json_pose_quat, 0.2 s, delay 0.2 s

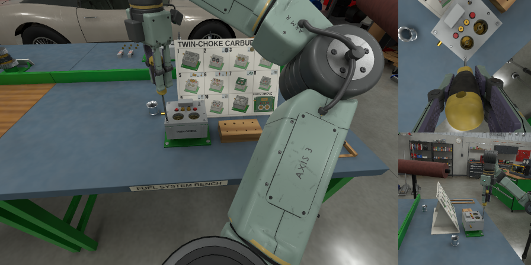R 615 208 1119, 0 1 -100, -52 -85 -1, 30. Base. Head 13 45. Camera 235 18 1334, 69 15 -70, 22 -98 0
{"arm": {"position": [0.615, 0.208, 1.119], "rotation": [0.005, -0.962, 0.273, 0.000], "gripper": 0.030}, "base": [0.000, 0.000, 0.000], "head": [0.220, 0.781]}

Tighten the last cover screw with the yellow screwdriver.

{"arm": {"position": [0.618, 0.208, 1.118], "rotation": [0.000, -0.735, 0.678, -0.004], "gripper": 0.022}}
